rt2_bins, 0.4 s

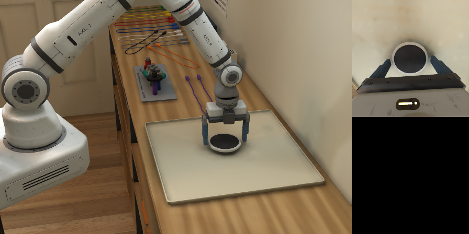R 558 -224 34, 1 0 -100, 85 -52 0, 110. Base. Camera -367 -1116 837, 55 67 -49, 77 -64 -1

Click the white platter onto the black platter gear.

0 128 128 119 128 128 128 0 128 128 128
